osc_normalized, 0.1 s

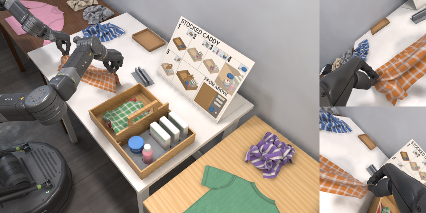R 582 -268 971, 0 0 -100, 98 21 0, 0, tips 15 38 125, 24 49 125, 6 50 125, -10 43 56, -22 42 51. L 495 35 926, 0 0 -100, -98 -18 0, 0, tips 13 -38 125, 24 -47 125, 7 -50 126, -10 -42 56, -22 -41 51. Base. Camera 148 -1125 1805, 42 50 -76, 78 -63 1

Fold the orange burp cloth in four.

[0.005, -0.005, 0.026, 0.002, 0.003, -0.011, 1.00, 0.000, 0.000, 0.000, 0.000, 0.000, 0.000, 0.000, 0.000, 0.000, 0.000, 0.000, 0.000, 0.000, 0.000, 0.000, 0.032, 0.011, 0.050, 0.001, 0.002, -0.018, 1.00, 0.000, 0.000, 0.000, 0.000, 0.000, 0.000, 0.000, 0.000, 0.000, 0.000, 0.000, 0.000, 0.000, 0.000, 0.000, 0.000, 0.000, 0.000]
